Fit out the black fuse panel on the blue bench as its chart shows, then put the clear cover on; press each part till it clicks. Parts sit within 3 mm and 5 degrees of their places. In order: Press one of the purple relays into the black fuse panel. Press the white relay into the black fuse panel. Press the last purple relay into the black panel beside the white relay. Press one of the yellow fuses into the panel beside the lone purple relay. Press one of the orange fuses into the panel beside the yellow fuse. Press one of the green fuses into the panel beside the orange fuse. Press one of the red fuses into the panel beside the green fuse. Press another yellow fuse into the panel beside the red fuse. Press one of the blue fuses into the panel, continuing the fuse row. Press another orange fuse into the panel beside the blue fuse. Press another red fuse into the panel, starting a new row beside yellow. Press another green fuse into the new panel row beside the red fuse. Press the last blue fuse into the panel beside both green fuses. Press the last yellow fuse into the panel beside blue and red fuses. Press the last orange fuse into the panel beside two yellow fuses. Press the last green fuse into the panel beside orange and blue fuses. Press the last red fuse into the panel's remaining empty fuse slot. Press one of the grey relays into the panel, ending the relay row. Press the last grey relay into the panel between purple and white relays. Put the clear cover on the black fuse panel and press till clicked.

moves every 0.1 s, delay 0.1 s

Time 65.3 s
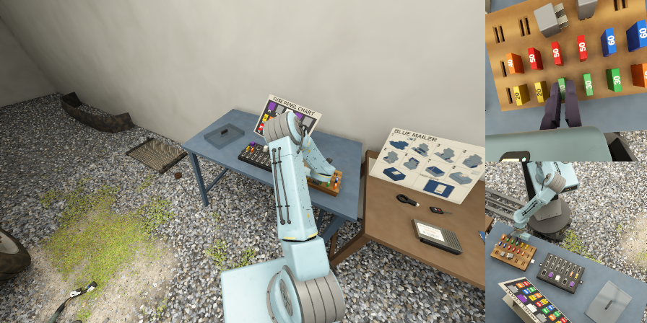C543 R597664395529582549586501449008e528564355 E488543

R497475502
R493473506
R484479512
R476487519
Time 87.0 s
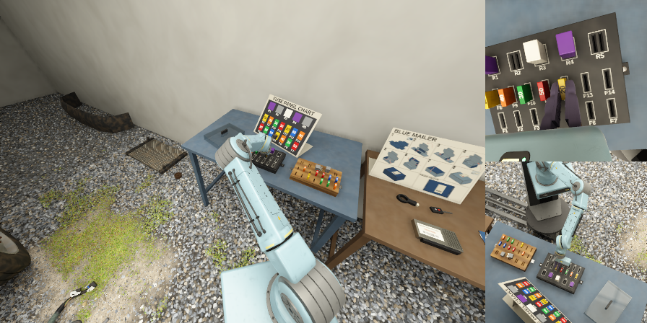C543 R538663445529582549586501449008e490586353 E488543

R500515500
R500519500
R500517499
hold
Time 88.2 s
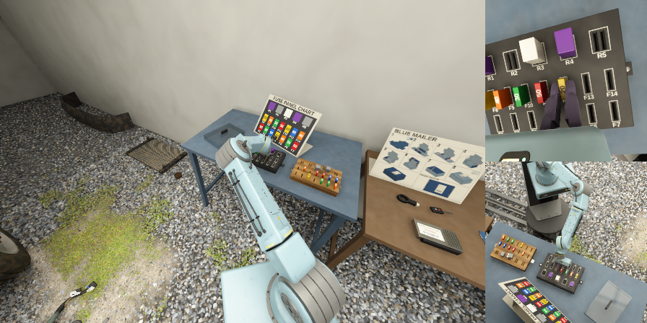C543 R538664444529582549586501449008e490587353 E488543

hold
hold
R501494500
R502484499
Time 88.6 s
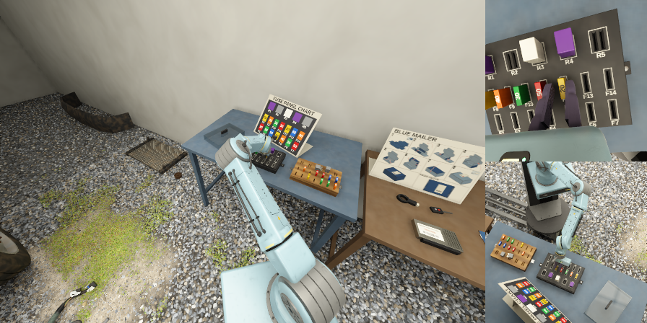C543 R538664444529583549586500449019e490587353 E488543

R506479496
R513480492
R523486487
R534492481
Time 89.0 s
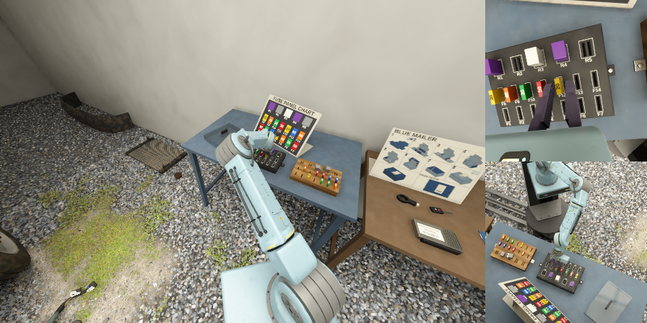C543 R542656442529582549586500449019e491581352 E488543

R541496476
R544499474
R547500473
R547500473
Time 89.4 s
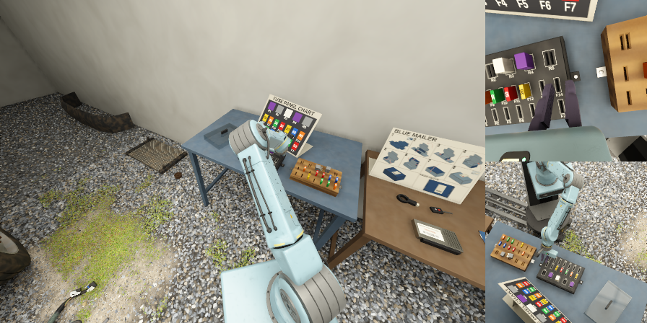C543 R560654431529582549586500449019e503569351 E488543

R545500473
R545500473
R546500473500499500500
R546500474
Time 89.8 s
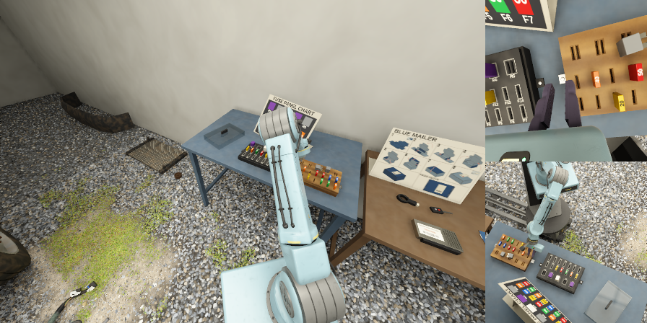C543 R579654420529583549586500449019e523558350 E488543

R546500473
R545501473500500500500
R546500473
R545500474
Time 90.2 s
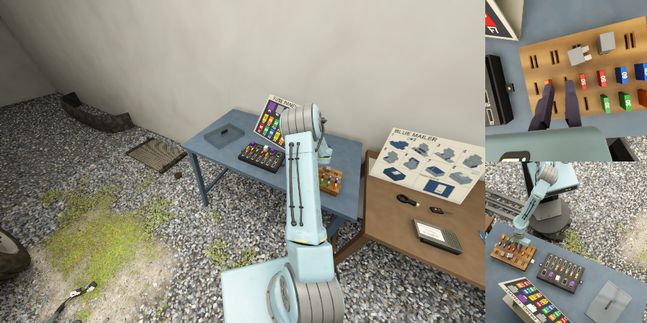C543 R599654408528582549586501449019e537554348 E489543

R542501476
R535503479
R525506485
R515510491
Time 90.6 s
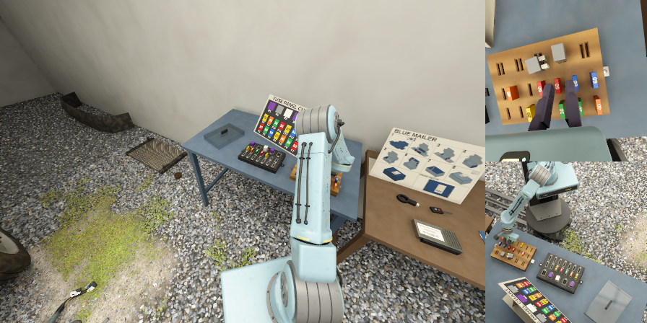C543 R616655398528582549586501449019e548555348 E488543

R508510496
R503508498
R501505499
hold
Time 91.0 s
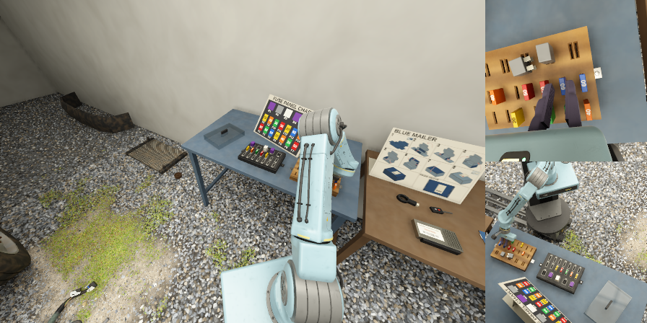C543 R619659396528583549586501449019e552558350 E488543

hold
hold
R499505500
R499511500
R500513501
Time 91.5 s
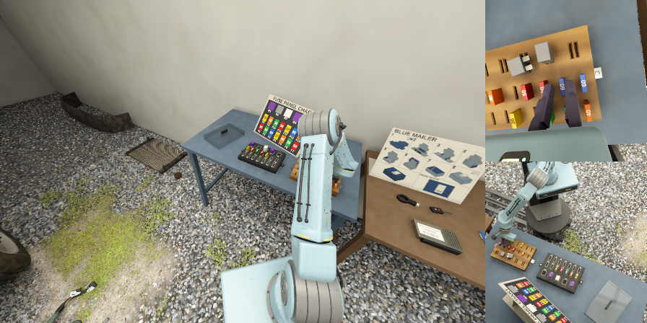C543 R619660397528583549586501449019e552559351 E488543

R500511501
R499507501
R498504501
hold
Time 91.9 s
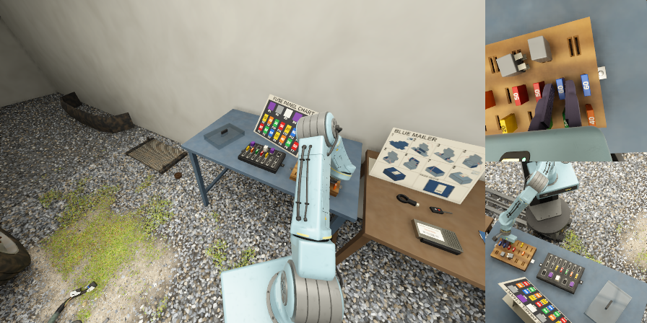C543 R619664397528583549586501449019e552562353 E488543

R499501500
R500500500500500500481
R500500500
hold
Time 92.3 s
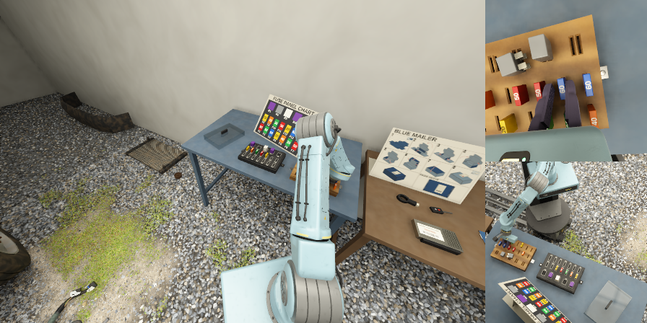C543 R618665397528583549586501449018e552563353 E488543

hold
hold
hold
R500498500
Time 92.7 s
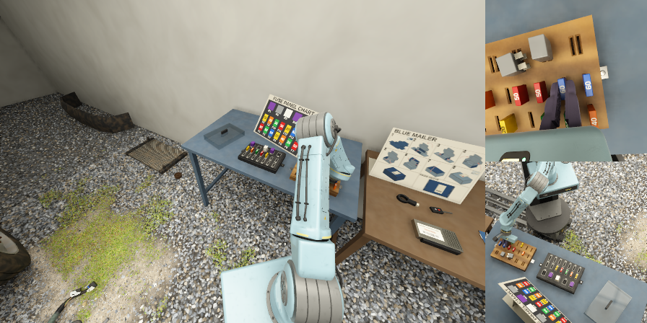C543 R618665397528583549586501449008e552563353 E488543

R500491500
R499483500
R496475502
R492473505e490481487
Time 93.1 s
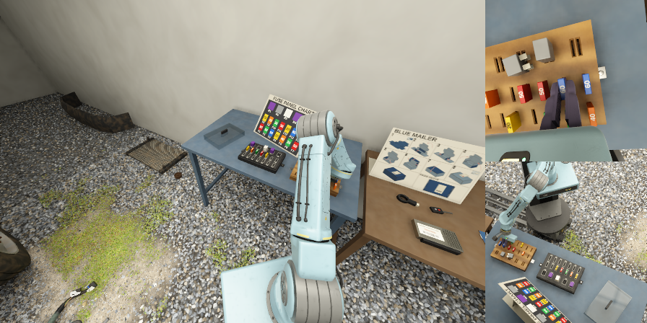C543 R618661397528583549586501449008e551560351 E488543

R483478510
R473487516
R464494522
R456498526
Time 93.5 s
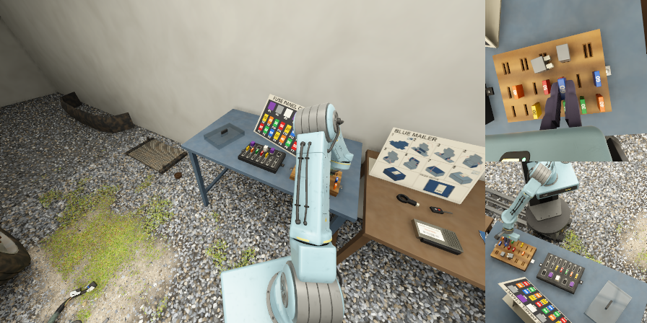C543 R611652401528583549586501449008e546553347 E489543

R453500527
R454500527
R454500527
R454501527
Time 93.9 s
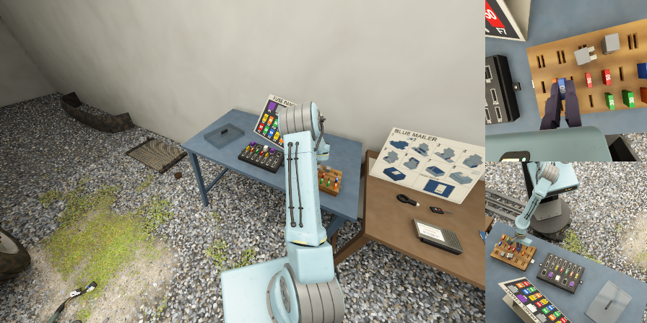C543 R592651413528582549586501449008e534553347 E488543

R453500528
R453500527
R454500526
R455500527
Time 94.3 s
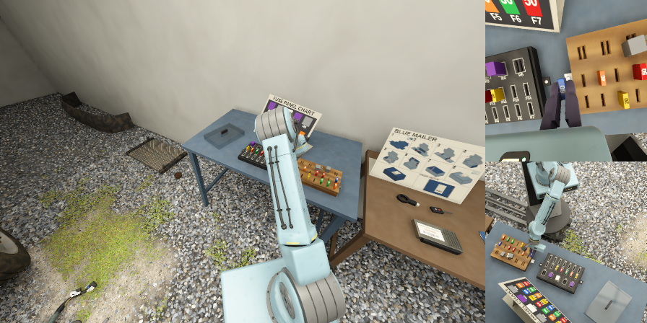C543 R572651424528582549586500449008e518558349 E489543

R455501527
R457502525500500500500
R466506520
R474511515
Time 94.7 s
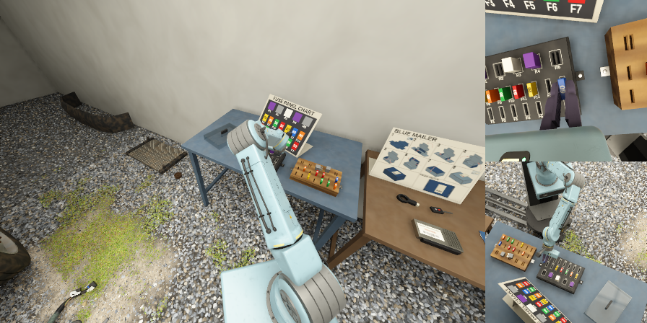C543 R553652436528582549586500449008e500570350 E489543

R486515509
R494515504
R499512501
R500507500
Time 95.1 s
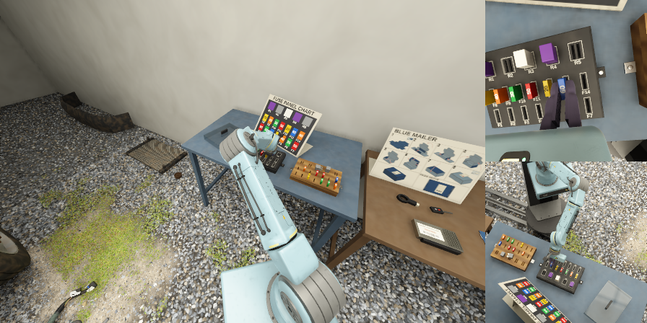C543 R545658440528582549586500449008e495578352 E489543

hold
hold
hold
hold
R500503500
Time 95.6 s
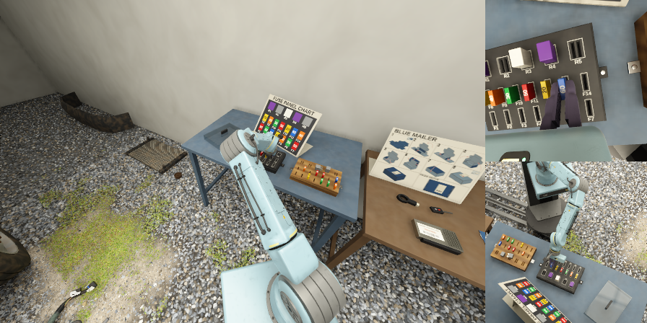C543 R545659440528582549586500449008e495578353 E488543

R500506500
R500508500
R500508500
R500510500
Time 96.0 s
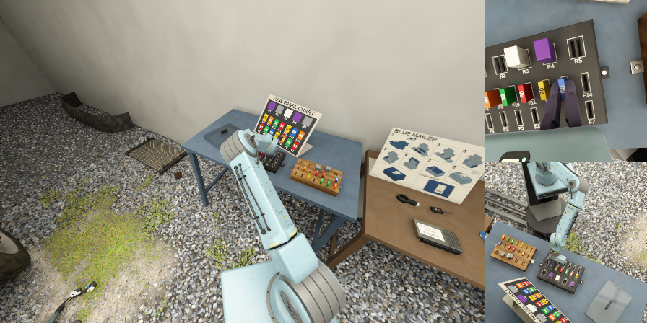C543 R545662440528582549586500449008e495579353 E488543

R500512500
R500515500
R500519500
R500517500
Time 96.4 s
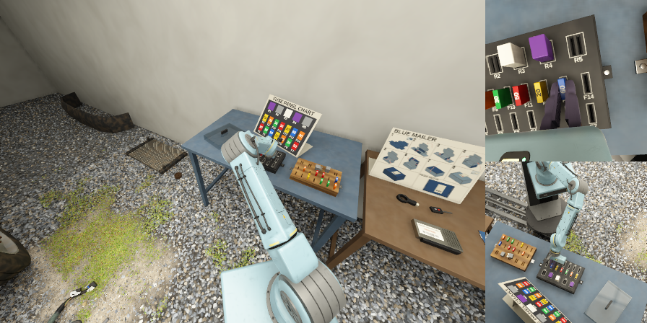C543 R545665441529582550586501449008e496581355 E488543

hold
R500511500
R500504500
R500500500
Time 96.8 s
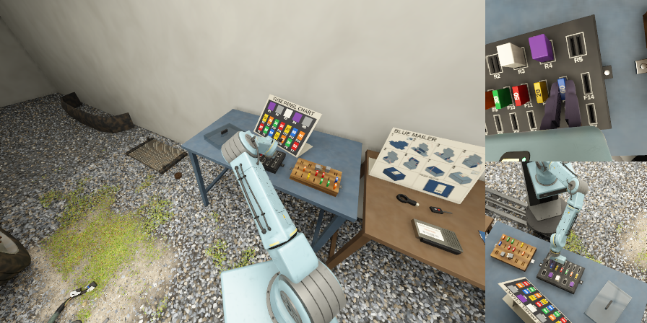C543 R545665441529582550586501449008e496581354 E488543

R500498499
R500497499
hold
hold
R500497499500500500511
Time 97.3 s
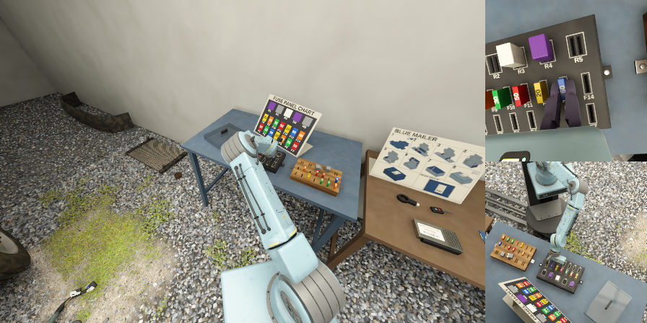C543 R545664440528582549586500449008e495581354 E488543

hold
hold
hold
R501495500
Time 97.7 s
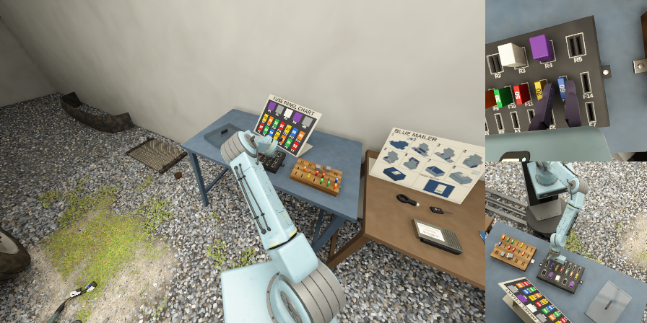C543 R545664440529582549586500449019e495580354 E488543

R502484499
R507478496
R514479491
R525486486
